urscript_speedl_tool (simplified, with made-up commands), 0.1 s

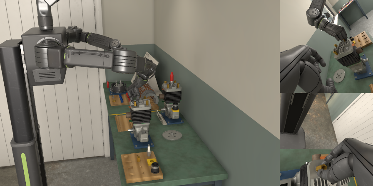R -35 541 1383, 13 99 -8, -84 15 52, 3, tips 13 27 105, 14 48 106, 6 36 61, -8 34 54, -18 33 49. L -83 462 1632, 17 95 -26, -51 31 80, 18, tips 14 -18 90, 14 -60 91, 5 -36 62, -8 -34 55, -18 -32 50. Base. Camera 776, -1 34 94, 100 2 0

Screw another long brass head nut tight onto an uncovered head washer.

right: speedl(in_tool([-0.007, -0.007, -0.002, 0.00, 0.27, 1.77]), a=5)
right: rq_move(255)
right: set_thumb([0.000, 0.000, 0.000])
right: set_index([0.000, 0.000, 0.000])
right: set_middle([0.000, 0.001, -0.017])
right: set_ring([0.000, 0.000, -0.013])
right: set_little([0.009, 0.000, -0.008])
left: speedl(in_tool([0.000, 0.000, 0.000, 0.00, 0.00, 0.00]), a=5)
left: rq_move(197)
left: set_thumb([0.000, 0.000, 0.000])
left: set_index([0.000, 0.000, 0.000])
left: set_middle([0.000, 0.000, 0.000])
left: set_ring([0.000, 0.000, 0.000])
left: set_little([0.000, 0.000, 0.000])
set_base([0.000, 0.000, 0.00])
